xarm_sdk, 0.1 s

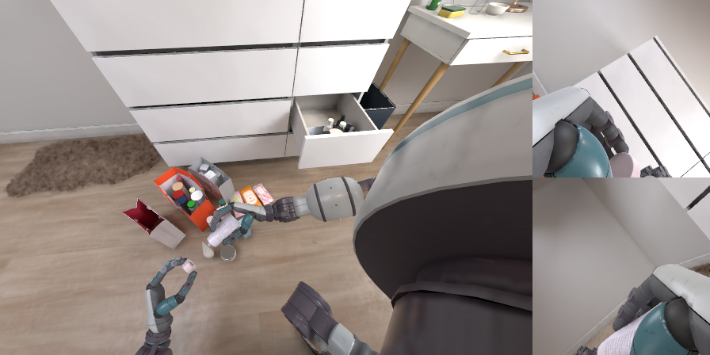R 524 -112 425, 9 98 -18, 96 -4 26, 38, tips 22 28 153, 31 85 155, 5 87 155. L 537 34 399, -9 -98 16, -98 6 -21, 31, tips 21 -31 153, 29 -84 154, 5 -82 155. Camera 284 -57 1024, 36 -45 -82, -78 -62 0
right.set_servo_cartesian([524.4, -111.9, 425.1, 124.2, -71.5, 142.1])
right.set_gripper_position(269)
right.move_thumb(21.9, 27.6, 153.1)
right.move_index(30.8, 84.8, 154.6)
right.move_middle(5.2, 86.5, 154.5)
left.set_servo_cartesian([536.6, 34.4, 399.2, -52.2, -74.5, 137.9])
left.set_gripper_position(225)
left.move_thumb(21.5, -30.7, 152.8)
left.move_index(28.9, -83.6, 154.4)
left.move_middle(5.4, -81.6, 155.0)

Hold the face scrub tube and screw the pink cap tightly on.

right.set_servo_cartesian([522.4, -112.7, 425.6, 122.4, -71.8, 144.2])
right.set_gripper_position(163)
right.move_thumb(23.3, 49.7, 148.1)
right.move_index(29.9, 71.4, 151.3)
right.move_middle(5.8, 77.0, 151.7)
left.set_servo_cartesian([536.9, 33.3, 399.2, -52.3, -74.5, 138.1])
left.set_gripper_position(117)
left.move_thumb(23.6, -52.1, 147.2)
left.move_index(28.5, -67.9, 150.3)
left.move_middle(6.0, -73.4, 151.8)
